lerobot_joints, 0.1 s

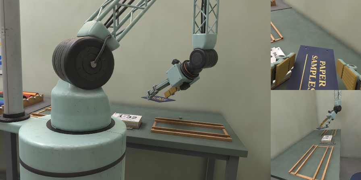R joints 36 37 138 -93 -53 6, 605 -92 152, 48 63 -61, 80 -60 1, 109. Torso joints 164. Base. Camera -511 -355 369, 93 33 -17, 34 -94 5
{"j1.pos": 36.5, "j2.pos": 37.2, "j3.pos": 137.8, "j4.pos": -93.3, "j5.pos": -52.7, "j6.pos": 5.8, "grip.pos": 62, "t1.pos": 163.7, "forward.pos": 0.0, "left.pos": 0.0, "turn_left.pos": 0.0}

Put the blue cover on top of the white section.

{"j1.pos": 35.0, "j2.pos": 37.4, "j3.pos": 136.0, "j4.pos": -103.8, "j5.pos": -54.6, "j6.pos": 8.3, "grip.pos": 56, "t1.pos": 163.7, "forward.pos": 0.0, "left.pos": 0.3, "turn_left.pos": 0.0}
